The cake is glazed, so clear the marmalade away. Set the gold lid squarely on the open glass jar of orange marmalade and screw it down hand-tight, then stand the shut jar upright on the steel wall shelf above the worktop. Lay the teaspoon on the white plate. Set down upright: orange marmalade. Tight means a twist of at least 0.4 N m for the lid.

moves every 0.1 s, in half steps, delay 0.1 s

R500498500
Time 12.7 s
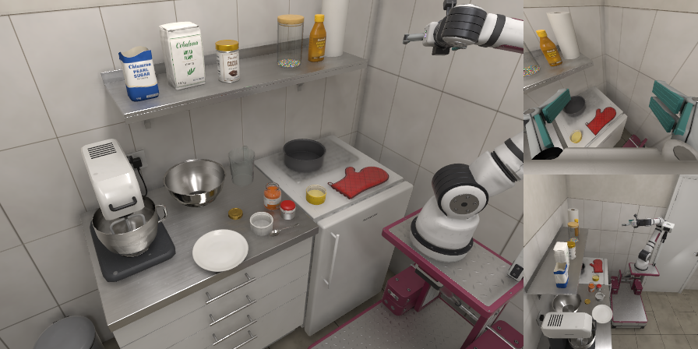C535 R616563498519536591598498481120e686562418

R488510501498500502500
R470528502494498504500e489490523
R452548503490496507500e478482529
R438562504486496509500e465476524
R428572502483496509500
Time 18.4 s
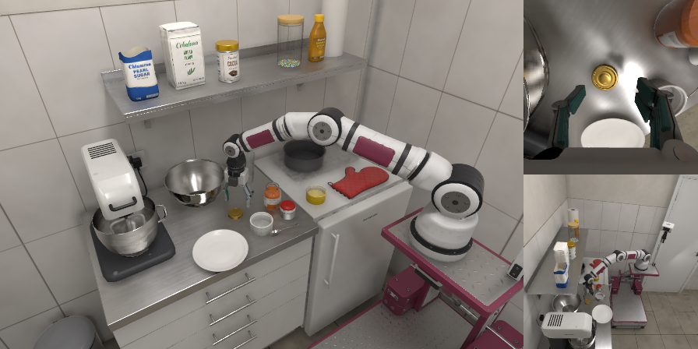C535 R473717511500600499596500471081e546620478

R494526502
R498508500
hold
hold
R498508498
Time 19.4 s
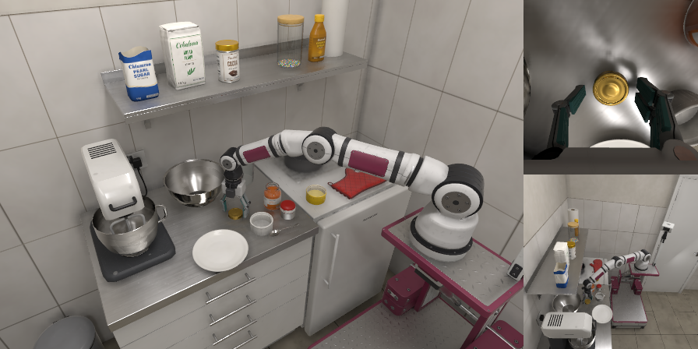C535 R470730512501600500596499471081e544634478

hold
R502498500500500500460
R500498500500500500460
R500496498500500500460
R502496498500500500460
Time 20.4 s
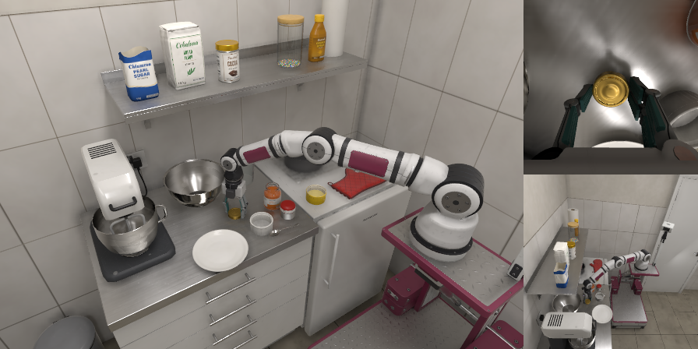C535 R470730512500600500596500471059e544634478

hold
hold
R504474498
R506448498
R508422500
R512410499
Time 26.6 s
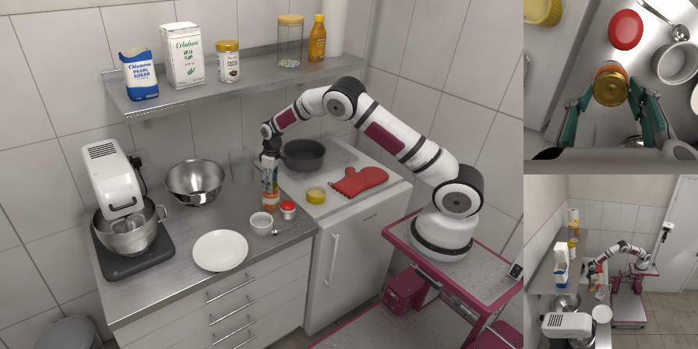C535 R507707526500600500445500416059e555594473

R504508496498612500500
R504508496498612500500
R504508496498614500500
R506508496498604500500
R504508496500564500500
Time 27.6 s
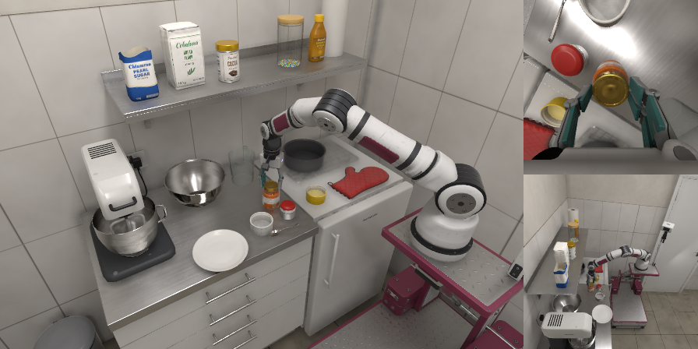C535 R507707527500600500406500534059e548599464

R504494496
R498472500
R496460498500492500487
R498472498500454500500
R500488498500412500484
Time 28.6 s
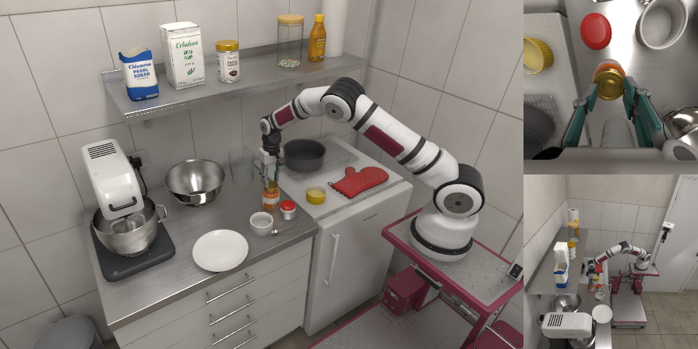C535 R507702526500600500418500442042e554593470

R502498498500392500500
R502496500500390500500
R500496498502390500500
R500496498502390500500e519494521
R502496498500390500500
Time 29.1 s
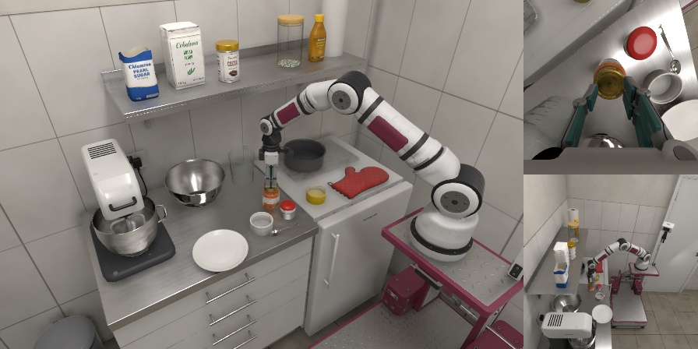C535 R507702526500600500508500400042e560591478

R502496500500390500500
R502498500500392500500
R500498498500388500500
R502498498500392500500
R502496498500390500500
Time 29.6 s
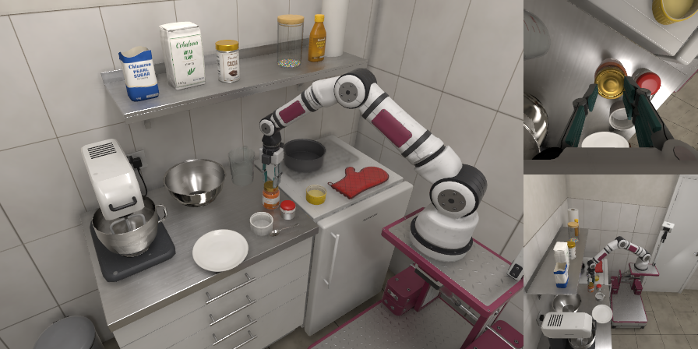C535 R507702526500600500591500458042e566591485

R502498498500398500500
R502510500500436500500
R502520498500482500500
R500526498500514500500
R500524498500532502500
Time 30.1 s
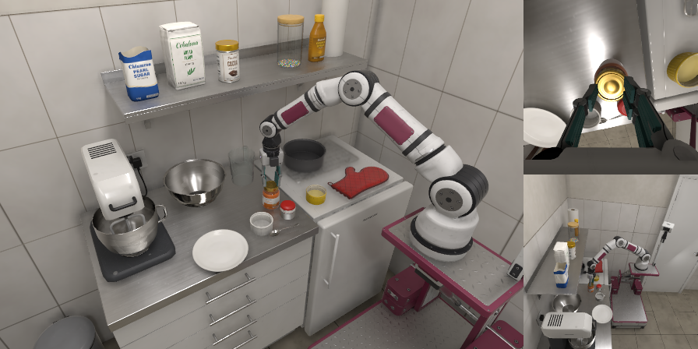C535 R507704526501600500597500526042e570593491

R500526498500540502500
R502526498500542500500
R502526498500542500500
R502526498500540502500
R502526498498540502500
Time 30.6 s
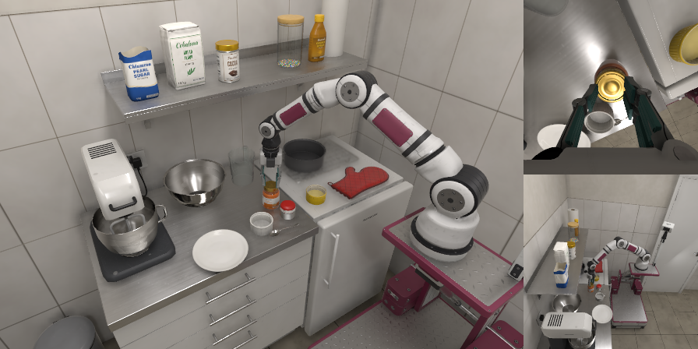C535 R507705526501600500600499493043e567593488

R502526496498538502500
R504526496500526502500
hold
hold
R502532496500518500500
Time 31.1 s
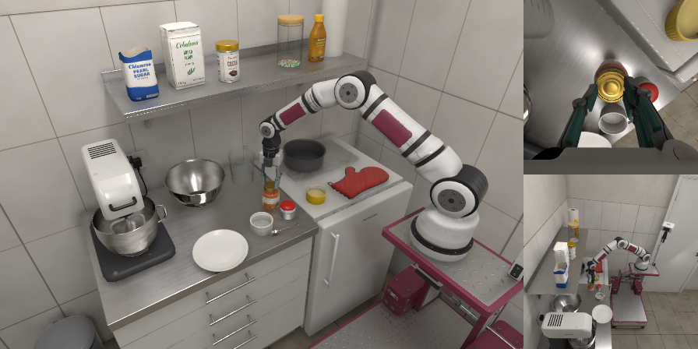C535 R507705527500600500595500469042e566593487

R502540496500534500500
R504544496498540500500
R504548496498542502500
R504550494500552500500
R506550494500562500497
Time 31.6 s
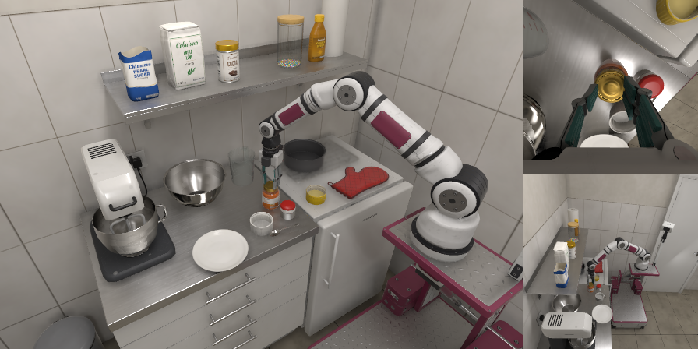C535 R506705527500600500585500447043e564593485

R506550494498566500500
R506550496498568500500
R508550494498568498500
R508550494498568498500
R508550494498568498500
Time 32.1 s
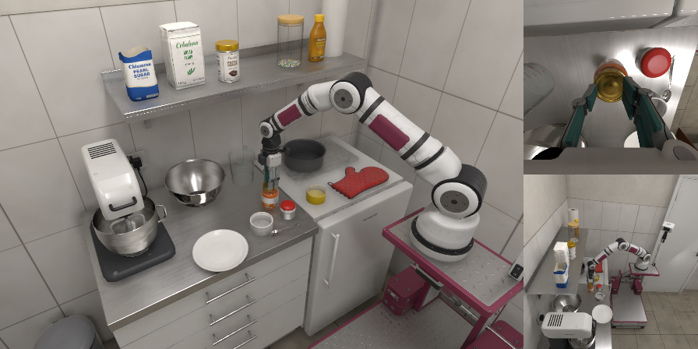C535 R506705527499600501541501409043e561593481

R508550494498568498500
R508550492496568498500e471526484
R508550492496568498500e473526488
R508550492498568498500
R508550492496568498500
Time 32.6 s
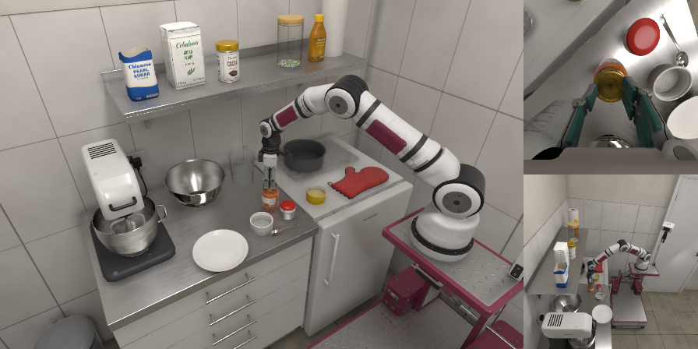C535 R506705527499600501483501401043e557594476

R508550492496568500500
R505548490496568500500
R505536490498558498500
R505520490498548498507
R504504492496536500500
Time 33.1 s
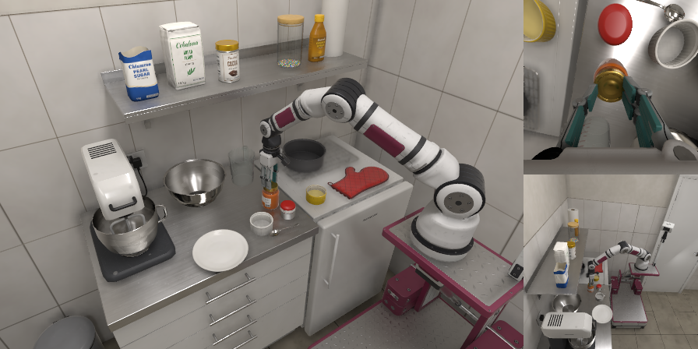C535 R506705527500600501433501426043e554595471

R502490492498526500500
R502488496500516500500
hold
R502494500
hold
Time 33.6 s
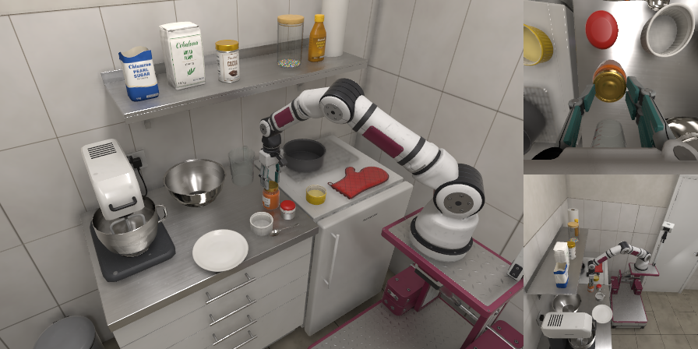C535 R507703526500600500419500441051e553594469

hold
hold
R502490496500480500505
R504484496500456500515
R506478496500438502500
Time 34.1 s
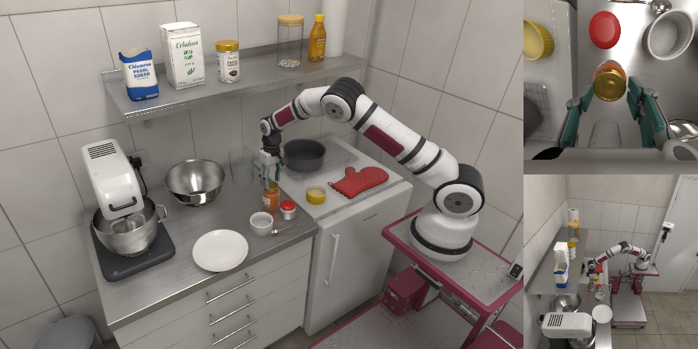C535 R507702526500600500426500433060e554593470

R506478494502426502504
R506484494506420506500
R508496494513418509504
R508502496517416511500
R506504494519418509504
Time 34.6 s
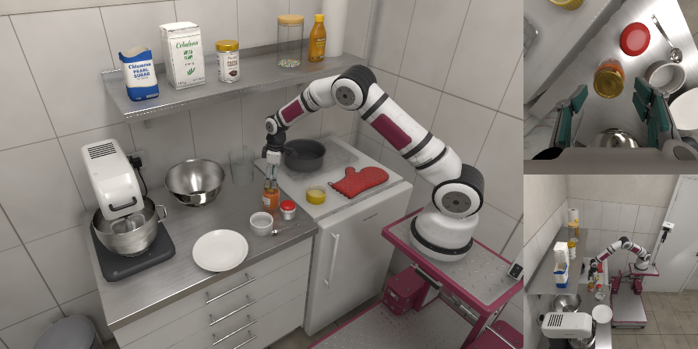C535 R509700525494600505489504401074e561586472

R506504494520420507500
R506504494524418507504
R506502496526420506500
R506504494528420502504
R506504494530422500500
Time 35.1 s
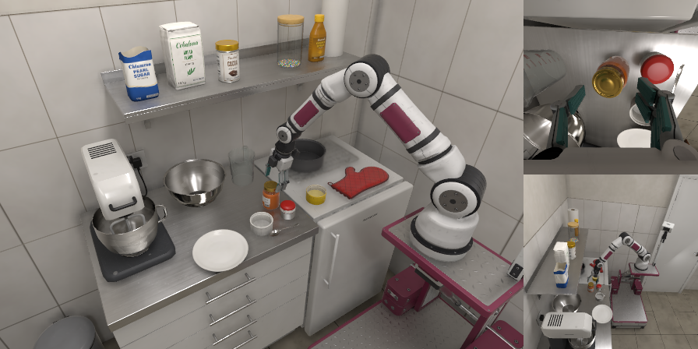C535 R510701524480596517560526425086e570579476

R506504494532422500505
R508504496536424498500
R506504494538426496503
R506504494540428494500
R508504494542428494505
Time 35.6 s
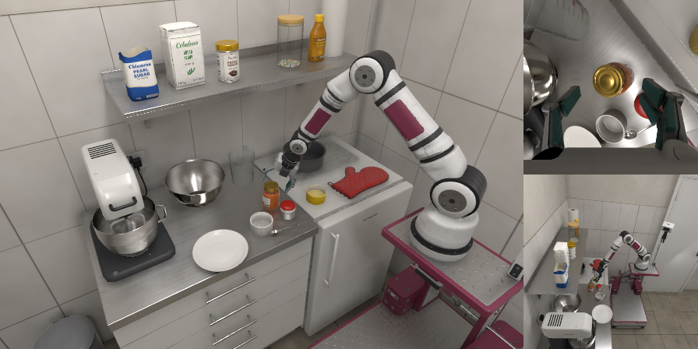C535 R511703523466590527593537495095e573576477

R506504494544430491500e463504450
R506504494545432489503
R506504494547436487500
R506502496543444489500
R504502496535456490500
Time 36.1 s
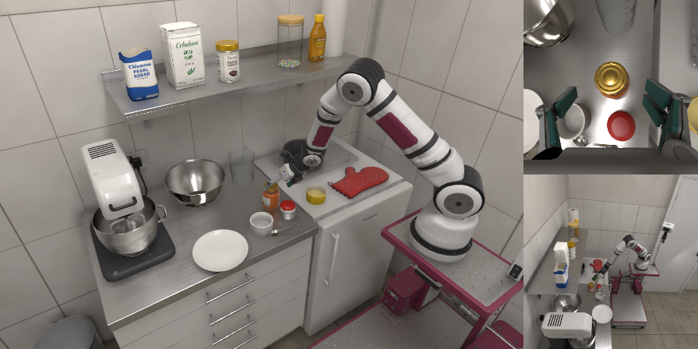C535 R513705521453580537575514564104e562578463

R504500498526470492500
R502498498514486497500
R502498500506496500503
R502498500500500500503
hold
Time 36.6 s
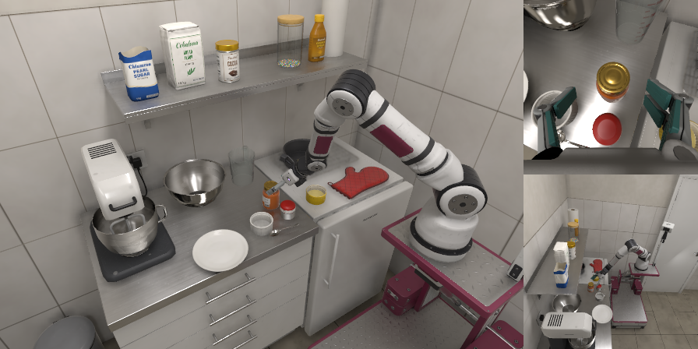C535 R513706521449576540561499579107e554583454

R500496500500502500500
hold
hold
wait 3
R502500498
hold
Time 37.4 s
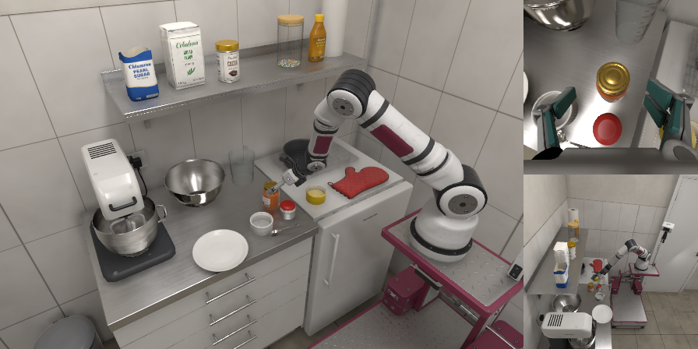C535 R513706521450577540562500579107e554583454

hold
hold
R494512506e493510512
R489528513
R485536515
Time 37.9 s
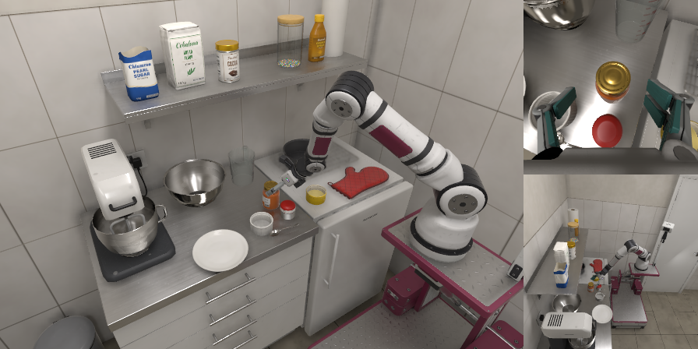C535 R512708522450577540562500579107e554584455

R483538515
R485540515
R485538515
R487532513
R490524509
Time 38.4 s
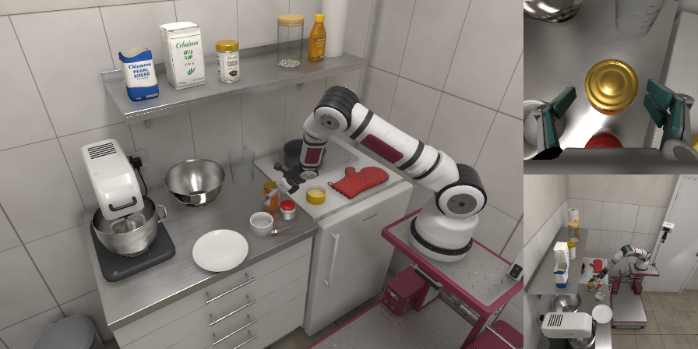C535 R508720527450577540562500579107e548595459

R496512504
hold
hold
R502496498500500500460
R500496498500500500460
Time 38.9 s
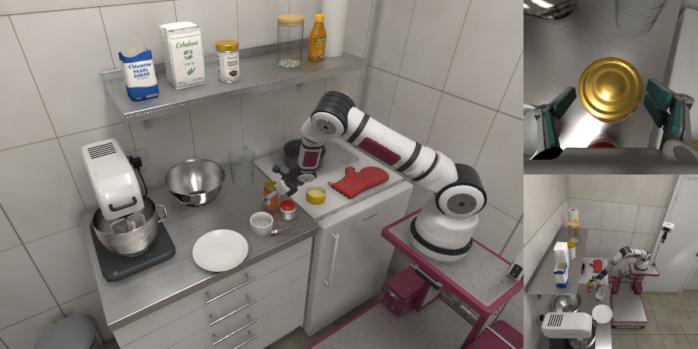C535 R507722528450577540562500579107e546599460

R500496500500500500460
R500496500500500500460
R502498500500500500490
R502498500500500502490
R502498500500500500490
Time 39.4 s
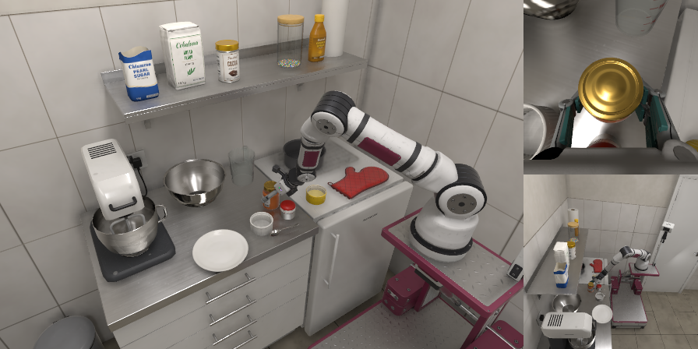C535 R507722528449577540562500579069e546599460

R500498500500500500500
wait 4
R502472500
R502442500e528450500
R500412500e544426497
R502398498e554416497
